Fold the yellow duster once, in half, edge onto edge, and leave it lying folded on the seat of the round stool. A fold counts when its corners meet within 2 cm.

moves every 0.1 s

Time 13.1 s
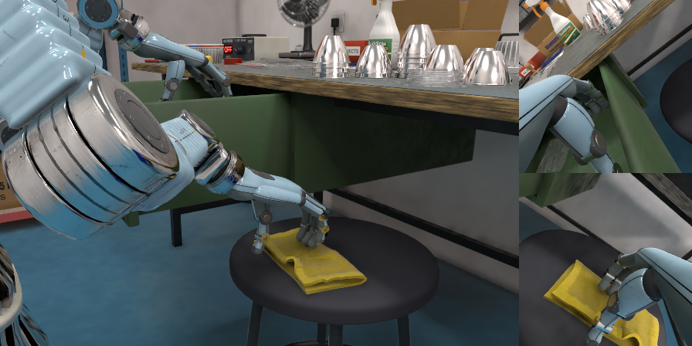C516 R507577422498600505590500543069t516546628i525631628m507632627r489633623l472635606e470520328 L468528466500600500418500443108t516477626i525345627m507345627r489344622l472344603e388537461

R476497509
R476498509e493510508
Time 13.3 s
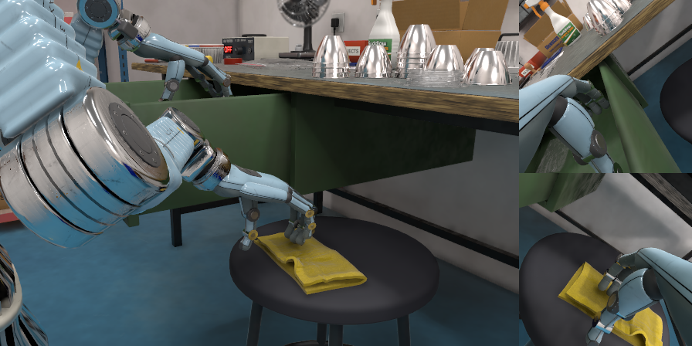C516 R501576424498600505590500543069t516546628i525631628m507632627r489633623l472635606e468522329 L468528466500600500418500443108t516477626i525345627m507345627r489344622l472344603e388537461

R476500508e493509508
R476502508
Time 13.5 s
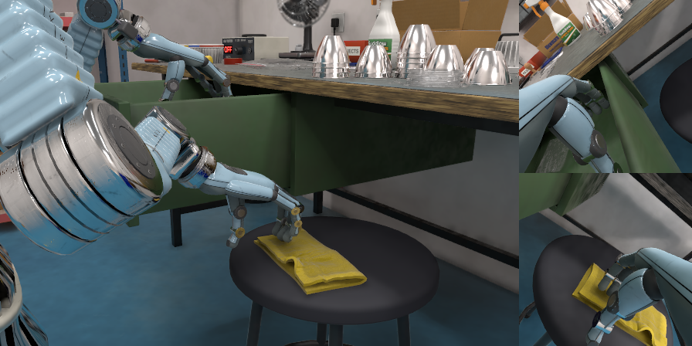C516 R497576426498600505590500543069t516546628i525631628m507632627r489633623l472635606e466524331 L468528466500600500418500443108t516477626i525345627m507345627r489344622l472344603e388537461

R477501507
R482491504
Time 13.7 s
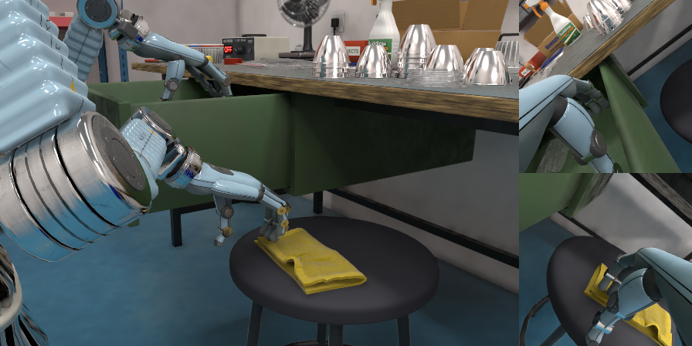C516 R492577427498600505590500543069t516546628i525631628m507632627r489633623l472635606e463526332 L468528466500600500418500443108t516477626i525345627m507345627r489344622l472344603e388537461

R489482498
R499481486
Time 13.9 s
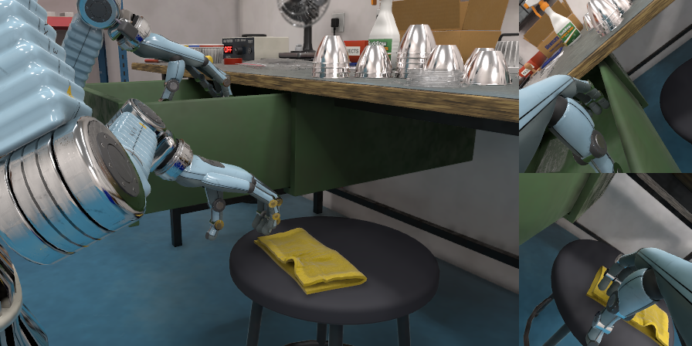C516 R489574428498600505590500543069t516546628i525631628m507632627r489633623l472635606e463527332 L468528466500600500418500443108t516477626i525345627m507345627r489344622l472344603e388537461

R508485475e508482475
R513489469e509476469
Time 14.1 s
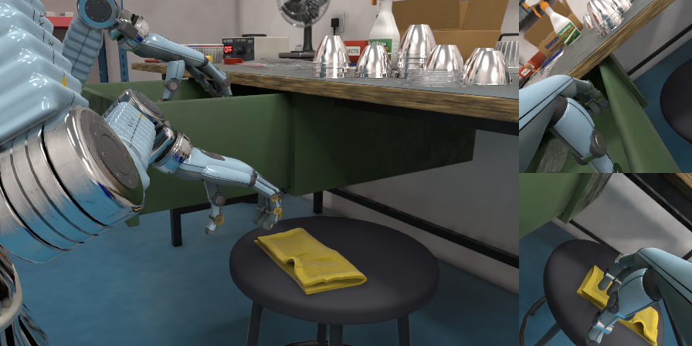C516 R489570424498600505590500543069t516546628i525631628m507632627r489633623l472635606e464523327 L468528466500600500418500443108t516477626i525345627m507345627r489344622l472344603e388537461

R514493468e506474468
R511496475e503479475
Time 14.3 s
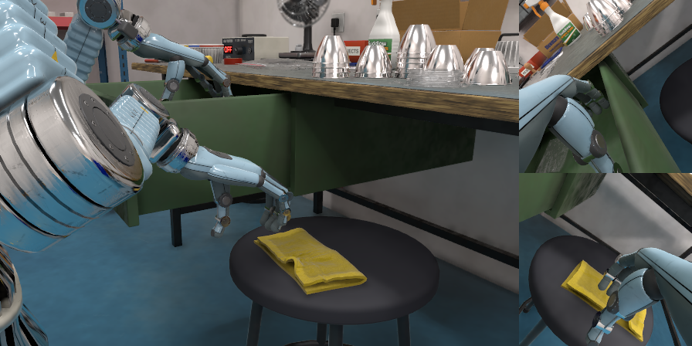C516 R493567415497600505590500543069t516546628i525631628m507632627r489633623l472635606e466517320 L468528466500600500418500443108t516477626i525345627m507345627r489344622l472344603e388537461

R507497484e502486485
R503499492
